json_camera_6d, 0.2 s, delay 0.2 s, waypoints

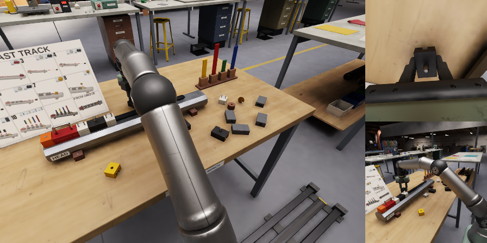R -212 -91 798, 0 76 66, 84 36 -41, 38. Base. Head -30 41. Camera 1330, 0 -76 -66
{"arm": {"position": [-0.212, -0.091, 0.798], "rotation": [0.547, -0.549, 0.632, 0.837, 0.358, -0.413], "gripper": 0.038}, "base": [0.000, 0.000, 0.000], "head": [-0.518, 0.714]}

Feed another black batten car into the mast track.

{"arm": {"position": [-0.152, -0.142, 0.752], "rotation": [0.647, -0.500, 0.576, 0.763, 0.425, -0.488], "gripper": 0.028}, "base": [0.000, 0.000, 0.000], "head": [-0.518, 0.714]}
